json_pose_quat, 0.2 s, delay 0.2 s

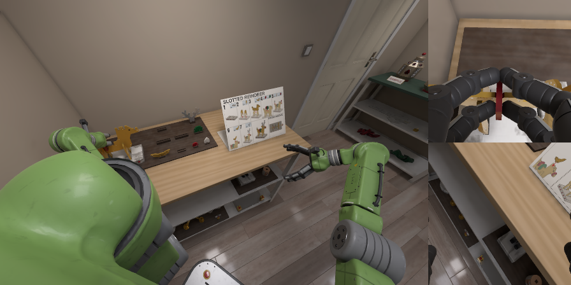R 623 -12 141, -9 78 -62, 89 34 29, 126, tips 18 -74 147, 18 74 147, -18 74 147, -18 -74 147. L 246 764 171, 40 61 -69, 83 -56 -1, 0, tips 19 6 146, 18 -7 146, -18 -9 147, -18 9 147. Base. Head 33 45. Camera 102 46 678, 59 38 -71, 54 -84 0
{"right": {"position": [0.623, -0.012, 0.141], "rotation": [0.263, -0.460, -0.775, -0.346], "gripper": 0.126, "thumb": [0.018, -0.074, 0.147], "index": [0.018, 0.074, 0.147], "middle": [-0.018, 0.074, 0.147], "ring": [-0.018, -0.074, 0.147]}, "left": {"position": [0.246, 0.764, 0.171], "rotation": [0.191, -0.812, -0.429, -0.346], "gripper": 0.000, "thumb": [0.019, 0.006, 0.146], "index": [0.018, -0.007, 0.146], "middle": [-0.018, -0.009, 0.147], "ring": [-0.018, 0.009, 0.147]}, "base": [0.000, 0.000, 0.000], "head": [0.567, 0.786]}

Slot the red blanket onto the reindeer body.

{"right": {"position": [0.623, -0.012, 0.140]}, "left": {"position": [0.246, 0.765, 0.166], "thumb": [0.019, 0.003, 0.145], "index": [0.018, -0.004, 0.145], "middle": [-0.018, -0.004, 0.145], "ring": [-0.018, 0.003, 0.145]}}
